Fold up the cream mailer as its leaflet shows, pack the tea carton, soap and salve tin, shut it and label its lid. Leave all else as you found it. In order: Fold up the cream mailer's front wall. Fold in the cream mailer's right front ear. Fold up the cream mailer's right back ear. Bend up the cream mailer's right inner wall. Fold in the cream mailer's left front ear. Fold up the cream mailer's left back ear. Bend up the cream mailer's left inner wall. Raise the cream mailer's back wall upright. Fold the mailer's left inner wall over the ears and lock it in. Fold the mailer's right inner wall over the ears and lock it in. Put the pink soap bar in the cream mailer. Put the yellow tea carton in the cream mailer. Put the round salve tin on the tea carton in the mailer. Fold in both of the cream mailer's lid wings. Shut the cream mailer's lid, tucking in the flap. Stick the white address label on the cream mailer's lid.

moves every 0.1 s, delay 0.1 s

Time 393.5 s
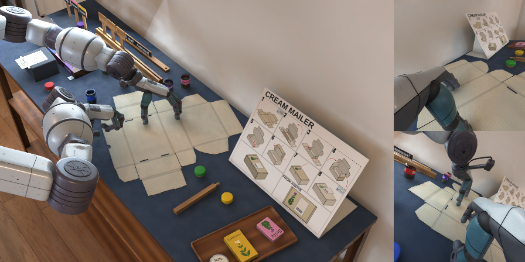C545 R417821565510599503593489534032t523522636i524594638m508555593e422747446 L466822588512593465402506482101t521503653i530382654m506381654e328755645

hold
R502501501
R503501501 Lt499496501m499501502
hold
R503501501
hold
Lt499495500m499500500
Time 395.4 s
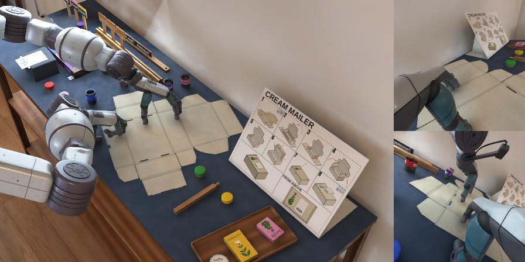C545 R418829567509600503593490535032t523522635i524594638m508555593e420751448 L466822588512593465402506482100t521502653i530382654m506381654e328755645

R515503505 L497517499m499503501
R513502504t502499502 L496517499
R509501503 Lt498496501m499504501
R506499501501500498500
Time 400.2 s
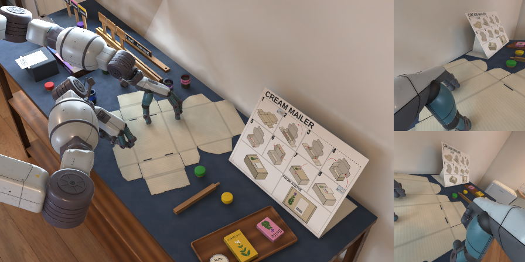C545 R432807536508599507586497449032t524522636i524594638m508555593e421745434 L466822588511593465402505482091t522494654i530382655m506381654e328755645

R493510480497518503500e505488506
R499503494498507501500e503493505
R501502500
hold
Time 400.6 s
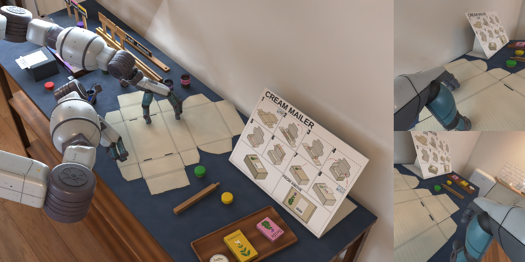C545 R429810529508600503572497431032t524522636i524594638m508555593e423741436 L467822588511593465402505482091t522494654i530382655m506381654e328755645

R501502508499494500500
R497505527497479497500
R493507544496466495500e508484526
R490508552496460494500e508480529
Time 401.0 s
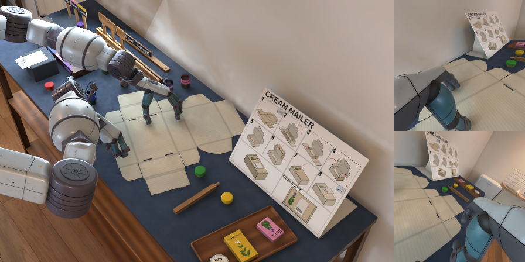C545 R428811535509600502583493445032t524522636i524594638m508555593e423740439 L467822588511593465402505482091t522494654i530382655m506381654e328755645

R491508552496458494500e507479525
R491508551496458494500e506482522
R491509549497460494500e505484518
R493512544498464495500e503487515
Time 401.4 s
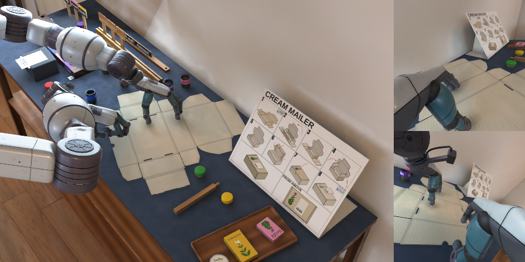C545 R424814556517599503599483500032t524522636i524594638m508555593e426732450 L466822588511593465402505482091t522494654i530382655m506381654e328755645

R496518534499472496500e501494510
R500525520500484498500e499506506
R503529508e497514503
R504529502501498500500e496516501
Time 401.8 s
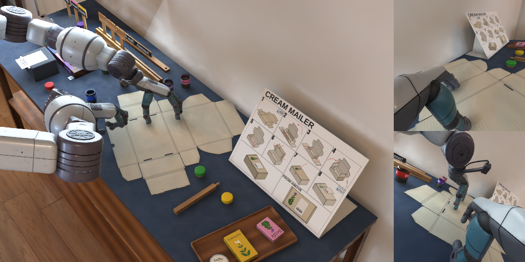C545 R422821568520598506592479532032t524522636i524594638m508555593e427729456 L466822588511593465402505482091t522494654i530382655m506381654e328755645

R503523501e497512501
R501512501
hold
Rt500499501
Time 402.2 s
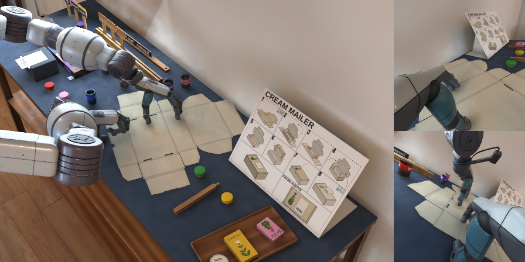C545 R423828568520598507592479533031t523523636i524594638m508555593e426734457 L466822588511593465402505482091t522494654i530382655m506381654e328755645

hold
R502503501
R504503502
R506502503t501499500
R508502503
R508502503t501499501
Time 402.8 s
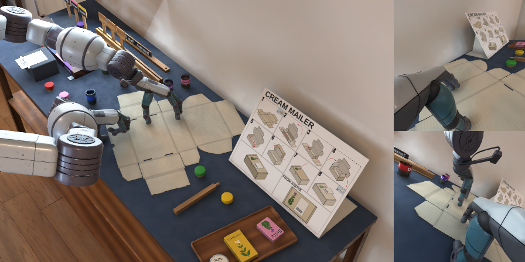C545 R423828568520598507592479533032t523522636i524594638m508555593e426734457 L466822588511593465402505482091t522493654i530382655m506381654e328755645

R507502503
R506502502
R506503502500500500500
R505503502
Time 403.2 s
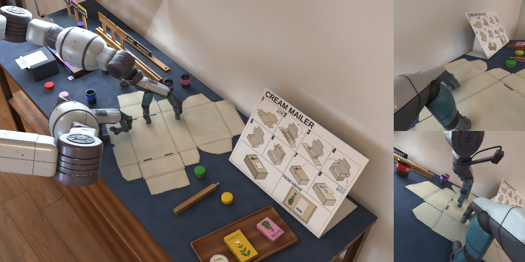C545 R425828569520598507592479533034t524520637i524594638m508555593e426733457 L466822588512593465402505482091t522493654i530382655m506380654e328755645

Rt501502499
hold
R505503501501500499500t501503499
R505501501502500497500
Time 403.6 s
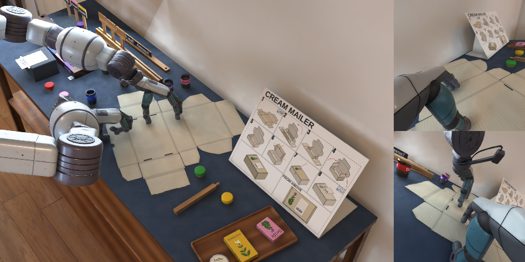C545 R425828569519598507592480533034t524520637i524594638m508555593e426733457 L466822588511593465402505482091t522493654i530382655m506380654e328755645

R506499501502500494500
R505497501503501491500t500504499e499502504
R504495501504501488500t500505498e499503505
R503493501506501485500e498506505
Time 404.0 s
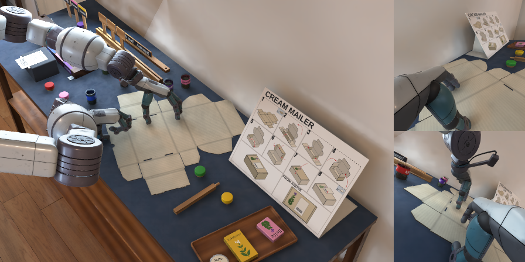C545 R425826569527596510590471533035t524519638i524594638m508555593e426734457 L466822588511593465402505482091t522493654i530382655m506380654e328755645

R503491500508501484500t499506497e498509503
R504490500510501485500t499507496e498509501
R505490500510501487500
R508489500510501490500t500507496
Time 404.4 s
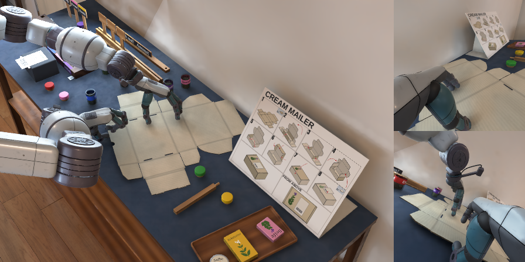C545 R424822569544587520583451528034t523520637i524594638m508555593e425737458 L466822588512593465402505482091t522493654i530382655m506380654e328755645

R509489500510501493500
R511490501509501496500
R510491501508501499500t500503499
R512490501508501501500e501496490
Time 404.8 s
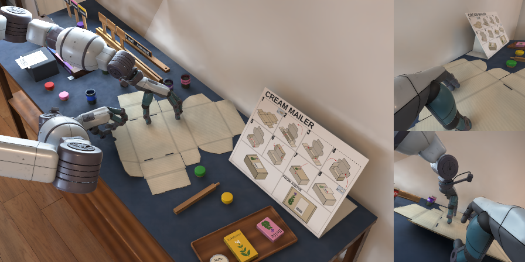C545 R426817569551581530579442521030t523524634i524594638m508555593e424739455 L466822588512593465402505482092t523494654i530382655m506380654e328755645

R511492501507500501500t500502500
R509495501t500502501
Rt500502501
Rt500502501
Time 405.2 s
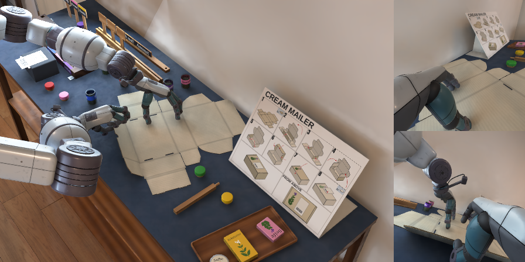C545 R428814569550579536580442517031t524523635i524594638m508555593e425738452 L466822588512593465402505482092t523494654i530382655m506380654e328755645

Rt500502501
R506500501503501501500
R513495502508500503500
R520491504510500504500e500497485
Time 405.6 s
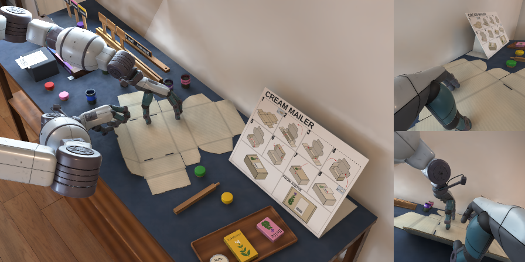C545 R429814569549579537581443515032t523522636i524594638m508555593e425738451 L466822588512593465402505482092t523493654i530382655m506380654e328755645

R526490506509500503500e501494489
R528494509506500503500t501503500e502493494
R530500511502499504500e502492497
R532504512499498506500e503489499
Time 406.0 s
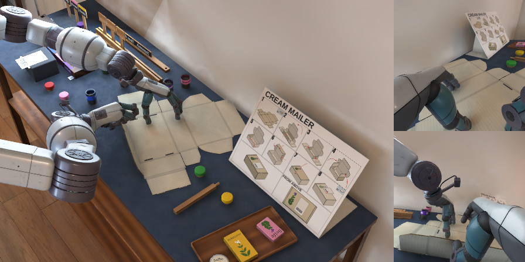C545 R437810572544577546584446510032t524522636i524594638m508555593e425736446 L466822588512593465402505482092t523493654i530382655m506380654e328755645

R534510513497497509500t501502501e503488501
R532518512496496511500e503490502
R528525511496495511500e502494504
R520528508497496510500e500499505
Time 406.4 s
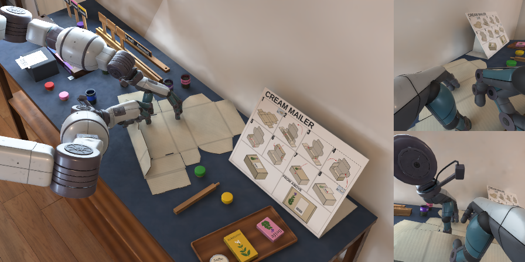C545 R448815577532584544589458516030t525524636i524594638m508555593e426732447 L466822588512593465402505482092t523494654i530382655m506380654e328755645

R513522505t499499500e499504504
R509517502t499498502e499507503
Rt498498503
R507509502500501498500
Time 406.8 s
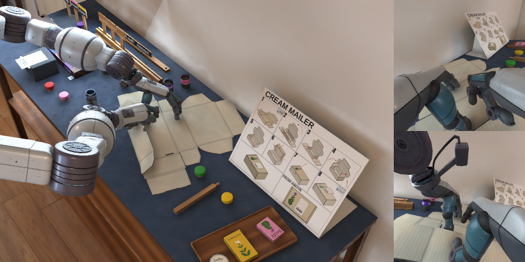C545 R450820578524587543592465520029t526525633i524594638m508555593e426731448 L466822588512593465402506482092t523494654i530382655m506380654e328755645

R507495501501502494500t496496504
R502486499502503494500t496496505e500499498
R490486496501501498500t496497504e501493495
R480486493499499503500t496499503e502487491
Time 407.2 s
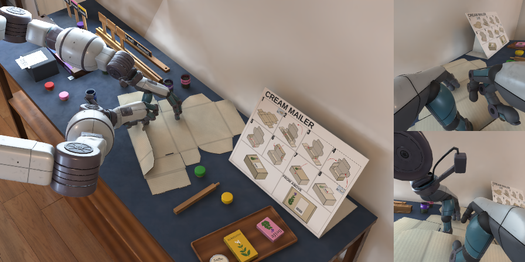C545 R450816578528586544591461517034t524520637i524594638m508555593e426731447 L466822588512593465402506481098t524500653i530382655m507381654e328756645

R477485490497498505500t497500501e502484489
R482480487496501507500t499501500e502479489
R489476481493506509500t501502499e503473491
R495477473490513512500t502502499e503471494
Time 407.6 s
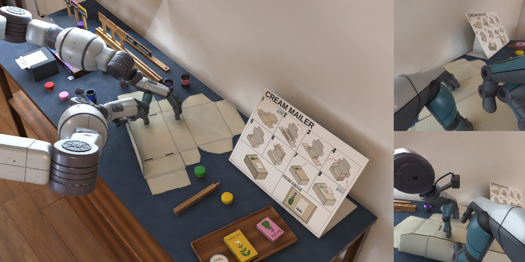C545 R442809572521589540593469519034t521520639i524594638m508555593e427725443 L466822588512593465402506481098t524500653i530382655m507382654e328756645

R499482463487520514500t502501498e503474498
R500488456486526514500e502480501
R496498452487531513500t501500499e501492504 L498516499
R493505453489534511500e500503506
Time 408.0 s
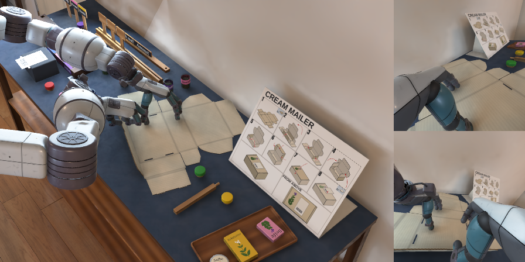C545 R440802556513597520599488493032t523522637i524594638m508555593e428715441 L466822588512593465402506481098t524500653i530382655m507382654e328756645

R489513455492535509500e499514506
R487517457494535507500e499521503
R486518458495536505500e498524500
R488516464496531504500
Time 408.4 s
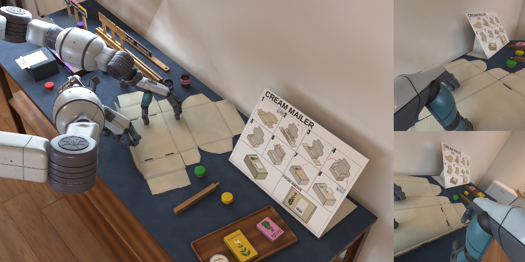C545 R435807537508599507586497448032t523522637i524594638m508555593e428719441 L466822588512593465402506481098t524500653i530382655m507382654e328756645

R494509479497518502500
hold
hold
hold
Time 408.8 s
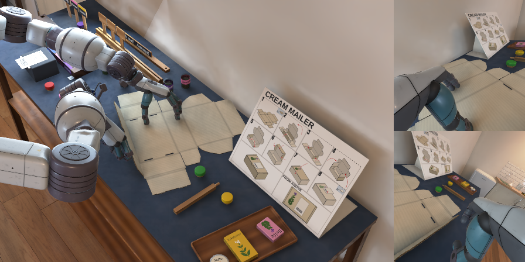C545 R433810530507600503572497431032t523522637i524594638m508555593e427726440 L466822588512593465402506481098t524501653i530382655m507382654e328756645

hold
hold
R501503500
R501503500500501500500
hold
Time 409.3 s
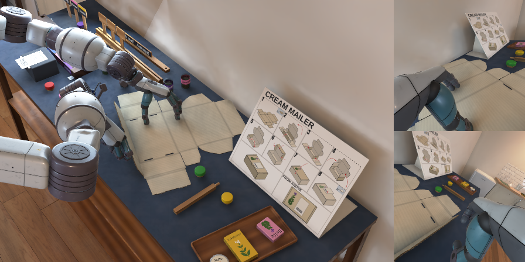C545 R433810530507600503572497431032t523522637i524594638m508555593e427726441 L466822588512593465402506481098t524501653i530382655m507382654e328756645

hold
R504518500 L498515499
R505535499500500499500e497516502 L498514499
R505546498501500498500e496521504
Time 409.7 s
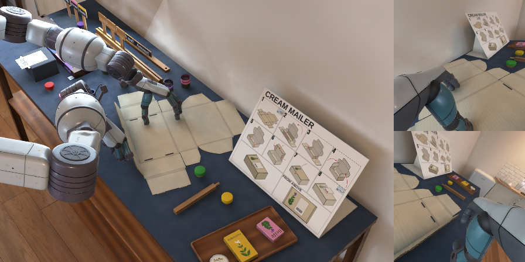C545 R433814529507600502572497430032t523522637i524594638m508555593e427727441 L466822588512593465402506481098t524500653i530382655m507382654e328756645

R507541498501500497500e496518503
R512527496501498497500e497510498
R519509496501496496500e499499493
R524497498502495495500e501492492
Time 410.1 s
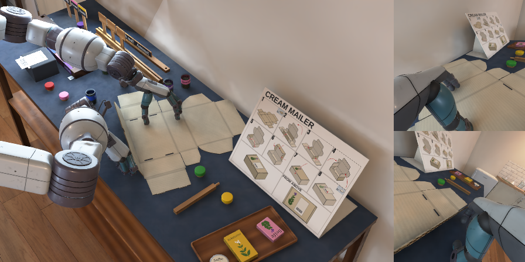C545 R437828528511599504573494431032t523522637i524594638m508555593e425734442 L466822588512593465402506481098t524501653i530382655m507382654e328756645

R526496502501494495500e502491495
R526495507500488495500e503488497
R523495512498481495500t500501499e503484498
R518494514496472496500t500503500i500497500m500500499e503478494
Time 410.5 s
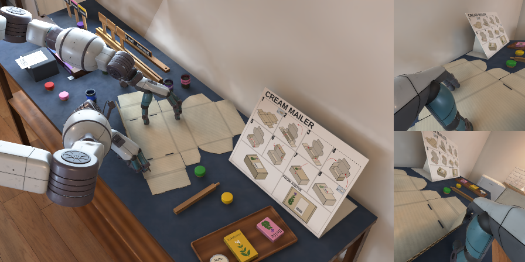C545 R447825530517598506580489442032t523522637i524594638m508555593e426730439 L466822588512593465402506481098t524501653i530382655m507382654e328756645

R512494515494465498500t501505499i501494499m500499496e503474490
R506492515493460498500t501510498i501490497e502471485
R502490515493458498500t501510498i501491497m500500496e501469482
R500490514493461499500t502512497i502489496m500500496e500470482
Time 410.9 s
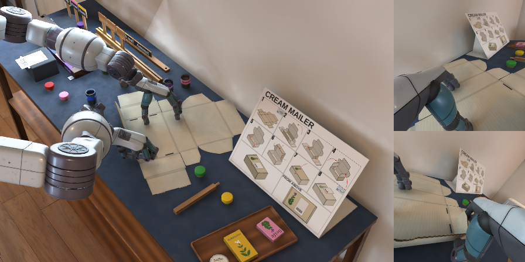C545 R451822535518598506598483488022t523528636i525587636m508554589e427720436 L466822588512593465402506481098t524501653i530382655m507382654e328756645

R497493513494467501500m500500496e499475486
R495497514496479503500t502513494i502489495m500500496
R495500514499491504500t501509495i501493497m500500496
R495502514500498504500t500506497i500497500m500500496
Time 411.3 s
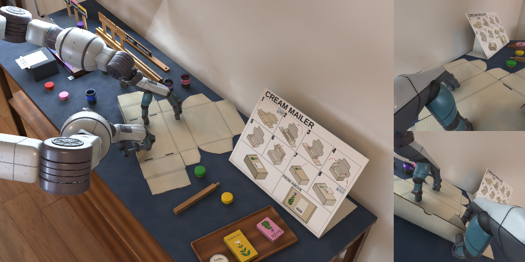C545 R449819540515599504595484528007t524538633i527576632m508555584e427710432 L466822588512593465402506481098t524501653i530382655m506382654e328756645

R496503512500500503500t501503499i500501502m500500497
R497503509499500502500t501500501m500501497
R497504506499500502500t500500501
R497503505m500500501
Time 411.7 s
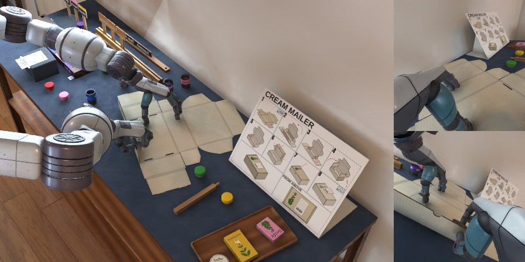C545 R447820544512599504595488529004t524541632i527576634m508555580e428710435 L466822588512593465402506481098t524501653i530382655m507382654e328756645

R497502504500499501500t500502499i500498499m500499502e501498504
R500500502t500501499
R502497499500500500500t500500499i500499499
R504493497i500501500
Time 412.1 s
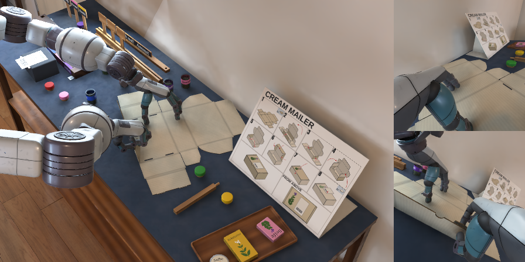C545 R445820545511599504595489530004t524540632i527575633m508554581e428710436 L466822588512593465402506481098t524500653i530382655m507382654e328756645

R504489495500501499500t500497501i500503499
R503483494500501499500t500494501i499508500m500500501e499488491
R500477493501501499500t500488500i498513501m500500506e498484489
R498471493501501499500t500485501i497517501m500500508e497481487
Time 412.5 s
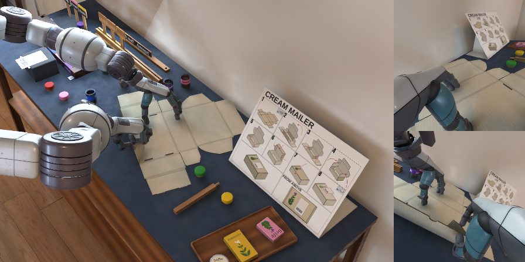C545 R446814543512599504595487529013t524535633i526582633m508554582e428707434 L466822588512593465402506481098t524501653i530382655m507382654e328756645

R498471493499498500500t500487504i498513504m500500508e497478486
R513481496496487506500t500495504i499505504m500500505e495473484
R531493498492475512500m500500503e495467487
R539497500493472514500i500498501e495464494
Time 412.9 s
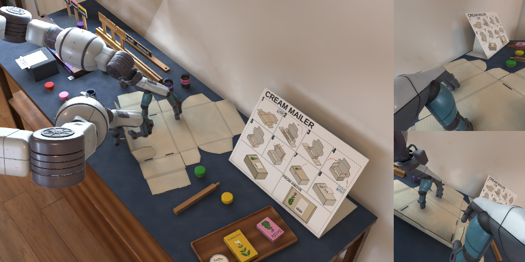C545 R448804540508600502592492539033t524521636i524596638m508554591e427698428 L466822588512593465402506481097t524500653i530382655m507381654e328756645

R532499501495476512500
R526497502496480509500m500500501
R522499501496482508500
R522500501496483508500
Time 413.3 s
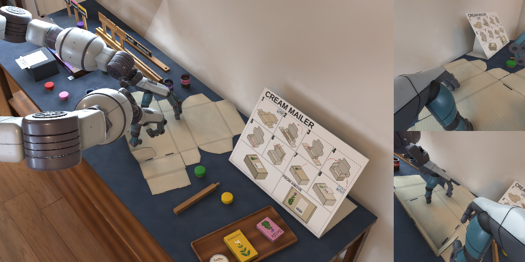C545 R459803540494600494574509567032t524522637i524594638m508554593e425686429 L466822588512593465402506481098t524501653i530382655m507382654e328755645

R523500502497483507500
R525500501497481505500e504518503
R525501501498480504500e504536491
R525503499499479503500e504545490
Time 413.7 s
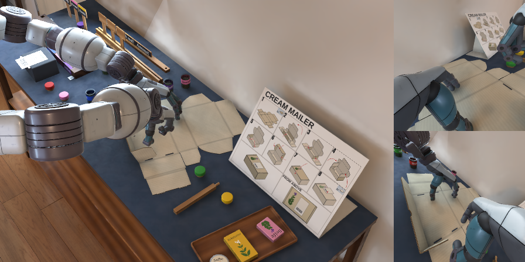C545 R468802540488598487554518582032t524522637i524594638m508554593e426685434 L466822588512593465402506481098t524500653i530382655m507382654e328755645

R527504498504476497500
R530507497509473490500
R527511496514474483500
R524513496517477480500
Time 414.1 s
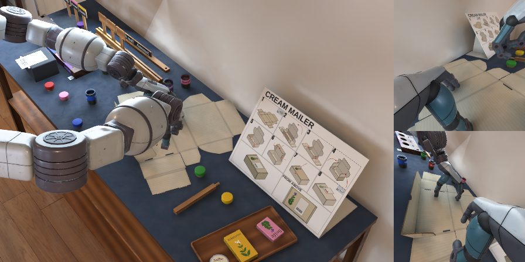C545 R480804540500600491524509597032t524522637i524594638m508554593e427702428 L466822588512593465402506481098t524501653i530382655m507382654e328756645

R520515496519481479500
R518517496518484481500
R516519496516486483500
R514523498513488485500e483557486
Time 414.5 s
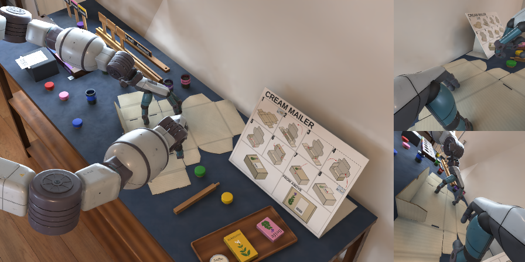C545 R488809539525595518497482598032t524522637i524594638m508554593e422722415 L466822588512593465402506481098t524500653i530382655m507382654e328756645

R511531498510490488500e483555495
R507529500507493492500e486545500
R504518500504497496500e491526501
Re497508500
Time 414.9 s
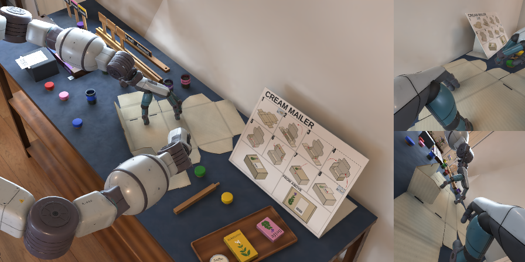C545 R492819539535588534482471594032t524522637i524594638m508554593e416744412 L466822588512593465402506481098t524501653i530382655m507382654e328756645

hold
R500503501
hold
hold
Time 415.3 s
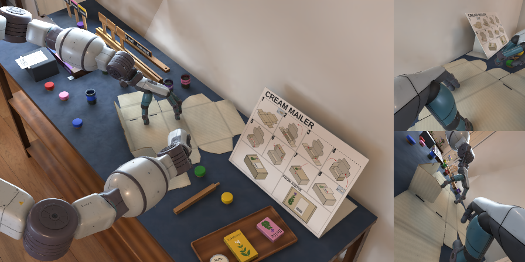C545 R492819539535587534482471594032t524522637i524594638m508554593e415746412 L466822588512593465402506481098t524501653i530382655m507382654e328756645

R501502502
hold
hold
hold
R502513497
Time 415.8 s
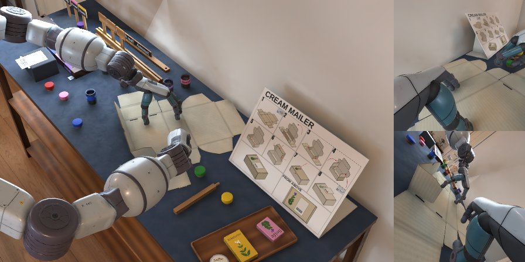C545 R492819539535587534482471594032t524522637i524594638m508554593e415746412 L466822588512593465402506481098t524501653i530382655m507382654e328756645

R502523495 L498515499
R501527496
R502519500
R500511505e500504504
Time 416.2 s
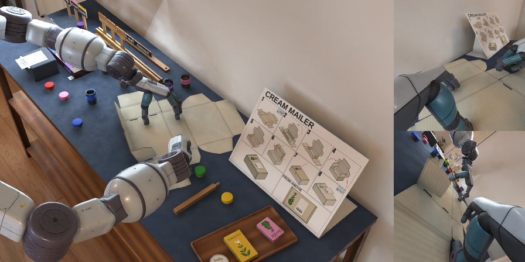C545 R492826538535587534482471594032t524522637i524594638m508554593e413751413 L466822588512593465402506481098t524501653i530382655m507382654e328756645

R499506508e502499505
R498505511e502500506 L499515497
R498505511t502499501e501502505 L500515496
R499503507502500500500e499504502
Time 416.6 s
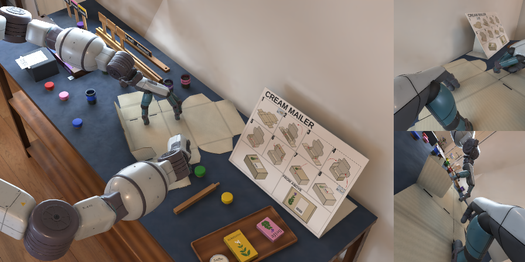C545 R492827540536587533482471594032t522522636i524594638m508554593e414751415 L466822588512593465402506481098t524501653i530382655m506382654e328756645

R499502504503499500500e497507500 L499515496
R500500503504499501500t503500500
R500498502505498501500
R500492502508497501500t503502499
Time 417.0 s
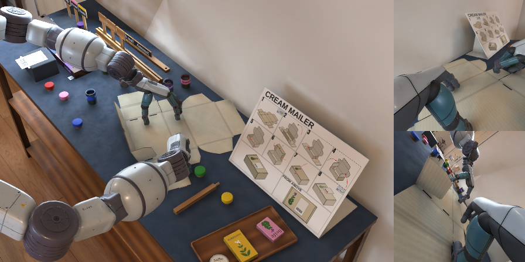C545 R491826541535586536481469593034t522520637i524594638m508554593e413751415 L466822587512593465402506481098t523501653i530382655m506382654e328756645

R498486502510496501500t503503499
R497482504511496501500
R496481508510494501500t503504498
R495483514506489500500t500502499
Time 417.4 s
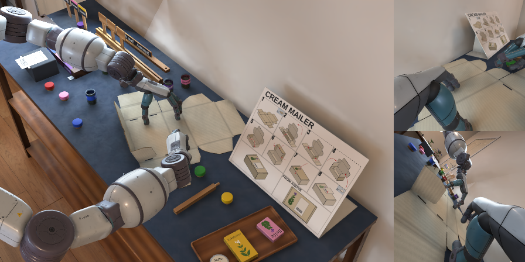C545 R490820542532581549476457587032t525522637i524594638m508554593e410758413 L466822587512593465402506481098t522501653i530382655m506382654e328756645

R494483517501484500500t499500500
R492487524497482505500t498499500e519486534
R492491529495483511500t499499500e523481547
R494496534494488519500 L498515499
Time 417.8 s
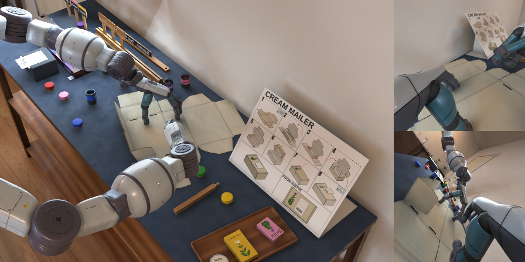C545 R486813549518582555460455580031t524522636i524594638m508554593e413758421 L466822587512593465402506481098t522501653i530382655m506382654e328756645

R496501536494494523500 L497515501
R496512534495498523500 L497515501
R496520530496500518500
R497527524498500511500
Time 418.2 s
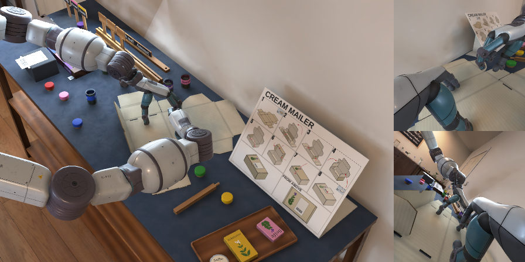C545 R482815562488586550467449580032t524522636i524594638m508554593e419754445 L466822588512593465402506481098t524501653i530382655m507382654e328756645

R497529518
R498522510
R501508503499501500500
R504492494e504493488
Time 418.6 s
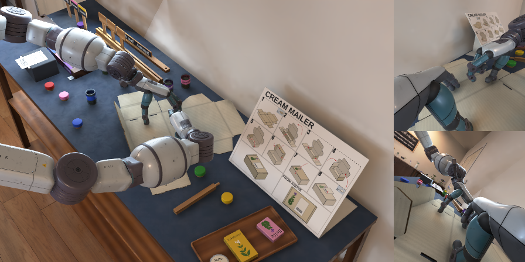C545 R480823569483586549471448580032t524522636i524594638m508554593e417758461 L466822588512593465402506481098t524501653i530382655m507382654e328756645

R505481488e506489478
R508474482e507486473
R508475480498500499500
R508476478495500499500
